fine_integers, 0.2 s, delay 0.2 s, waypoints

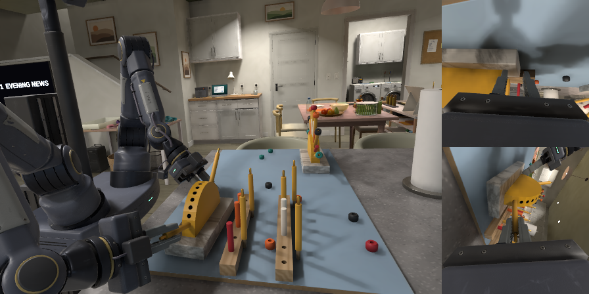R 442 -350 89, 43 88 -21, -23 33 92, 11. L 449 -87 55, 70 -20 -68, 26 97 -2, 30. Base. Camera 648 -762 361, -23 94 -25, 97 22 -7
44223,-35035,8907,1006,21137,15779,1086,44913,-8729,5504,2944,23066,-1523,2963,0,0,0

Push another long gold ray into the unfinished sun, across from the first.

44418,-34991,8907,870,21233,15922,15,44870,-8534,4104,3063,23454,-1389,2983,10,55,23
